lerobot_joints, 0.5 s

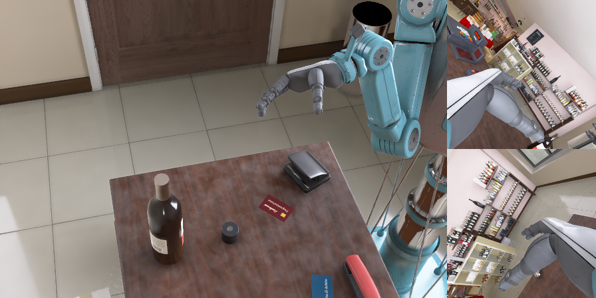R joints 35 -10 24 144 -26 -89 90, 435 -426 1470, 100 -6 -1, -6 -93 -37, 96, tips 15 -12 123, 21 106 124, 4 106 125. L joints 15 25 -6 113 84 -46 52, 471 115 1367, 2 -100 6, -100 -1 6, 96, tips 15 12 123, 21 -106 124, 4 -106 125. Torso joints 573. Camera 1190 -305 2272, -60 -20 -78, -35 94 3
{"right_j1.pos": 35.4, "right_j2.pos": -9.8, "right_j3.pos": 24.5, "right_j4.pos": 143.8, "right_j5.pos": -25.7, "right_j6.pos": -89.0, "right_j7.pos": 90.5, "right_grip.pos": 100, "right_thumb_x.pos": 15.0, "right_thumb_y.pos": -12.0, "right_thumb_z.pos": 123.1, "right_index_x.pos": 21.2, "right_index_y.pos": 105.6, "right_index_z.pos": 124.3, "right_middle_x.pos": 4.0, "right_middle_y.pos": 106.3, "right_middle_z.pos": 125.3, "left_j1.pos": 15.4, "left_j2.pos": 24.9, "left_j3.pos": -5.5, "left_j4.pos": 112.9, "left_j5.pos": 84.0, "left_j6.pos": -46.1, "left_j7.pos": 52.4, "left_grip.pos": 100, "left_thumb_x.pos": 15.1, "left_thumb_y.pos": 11.9, "left_thumb_z.pos": 123.1, "left_index_x.pos": 21.2, "left_index_y.pos": -105.6, "left_index_z.pos": 124.3, "left_middle_x.pos": 4.1, "left_middle_y.pos": -106.1, "left_middle_z.pos": 125.3, "t1.pos": 573.2}

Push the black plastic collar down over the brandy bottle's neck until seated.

{"right_j1.pos": 39.6, "right_j2.pos": -15.0, "right_j3.pos": 27.4, "right_j4.pos": 143.7, "right_j5.pos": -27.7, "right_j6.pos": -87.2, "right_j7.pos": 84.3, "right_grip.pos": 100, "right_thumb_x.pos": 15.0, "right_thumb_y.pos": -12.0, "right_thumb_z.pos": 123.1, "right_index_x.pos": 21.2, "right_index_y.pos": 105.6, "right_index_z.pos": 124.3, "right_middle_x.pos": 4.0, "right_middle_y.pos": 106.3, "right_middle_z.pos": 125.3, "left_j1.pos": 16.4, "left_j2.pos": 26.7, "left_j3.pos": -6.6, "left_j4.pos": 113.6, "left_j5.pos": 84.0, "left_j6.pos": -44.9, "left_j7.pos": 54.4, "left_grip.pos": 100, "left_thumb_x.pos": 15.1, "left_thumb_y.pos": 11.9, "left_thumb_z.pos": 123.1, "left_index_x.pos": 21.2, "left_index_y.pos": -105.6, "left_index_z.pos": 124.3, "left_middle_x.pos": 4.1, "left_middle_y.pos": -106.1, "left_middle_z.pos": 125.3, "t1.pos": 559.1}
